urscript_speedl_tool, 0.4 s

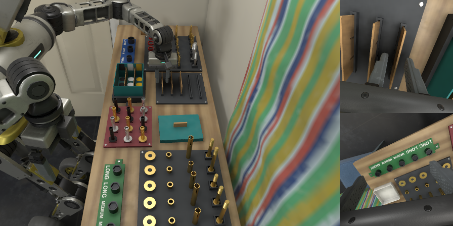R -221 507 352, 0 100 0, 17 0 99, 110. L -5 734 894, 0 100 -1, -100 0 -3, 29. Base. Camera 777, 3 72 69, 100 -4 0

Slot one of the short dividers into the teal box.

speedl(in_tool([0.000, 0.000, 0.000, 0.00, 0.00, 0.00]), a=5) # right
rq_move(0) # right
speedl(in_tool([0.002, 0.000, 0.003, 0.02, 0.00, 0.00]), a=5) # left
rq_move(254) # left
set_base([0.000, 0.000, 0.000])
